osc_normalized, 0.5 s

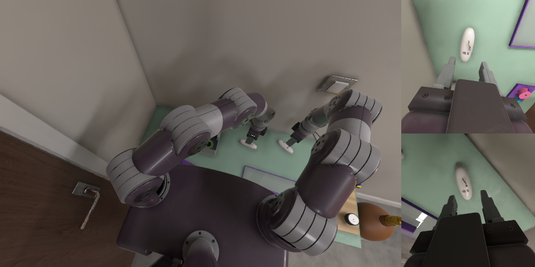R 484 -346 865, 1 0 -100, 80 -61 1, 51. L 440 -131 882, -1 0 -100, -98 19 1, 51. Base. Camera 4 12 1716, 42 11 -90, 25 -97 0

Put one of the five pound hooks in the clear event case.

[0.000, 0.000, 0.000, 0.000, 0.000, 0.000, -0.09, -0.005, -0.044, -0.090, 0.004, -0.004, -0.032, -0.09, 0.000, 0.000, 0.000]
